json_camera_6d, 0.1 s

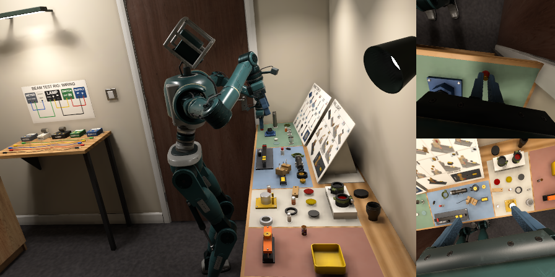R 242 -126 1321, 41 87 27, -13 35 -93, 110. L 359 -80 2146, 13 93 34, 28 -36 89, 11. Base. Camera 723, -14 -93 -34
{"right": {"position": [0.242, -0.126, 1.321], "rotation": [0.903, -0.342, -0.260, -0.133, 0.351, -0.927], "gripper": 0.110}, "left": {"position": [0.359, -0.080, 2.146], "rotation": [-0.950, 0.022, 0.310, 0.282, -0.361, 0.889], "gripper": 0.011}, "base": [0.000, 0.000, 0.000]}

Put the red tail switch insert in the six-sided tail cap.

{"right": {"position": [0.242, -0.126, 1.321], "rotation": [0.903, -0.343, -0.260, -0.133, 0.351, -0.927], "gripper": 0.110}, "left": {"position": [0.358, -0.090, 2.140], "rotation": [-0.958, 0.031, 0.287, 0.257, -0.360, 0.897], "gripper": 0.007}, "base": [0.000, 0.000, 0.000]}
